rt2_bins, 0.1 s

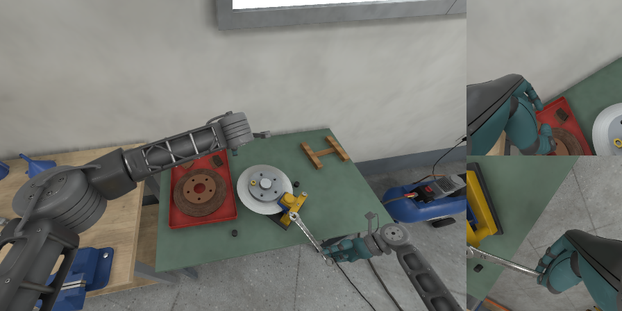R 395 -311 113, -23 97 -11, 1 -11 -99, 0, tips 15 41 123, 24 54 125, 6 55 125, -10 43 56. L 663 39 349, 3 0 -100, -95 -30 -3, 14, tips 17 -26 107, 17 -68 108, 6 -43 74, -10 -41 66. Base. Camera 234 5 860, 61 4 -79, 7 -100 0

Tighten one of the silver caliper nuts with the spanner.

0 129 128 128 128 127 129 255 128 128 128 128 128 128 128 128 128 128 128 128 128 128 128 128 128 128 216 128 128 128 128 128 128 128 128 128 128 128 128 128 128 128
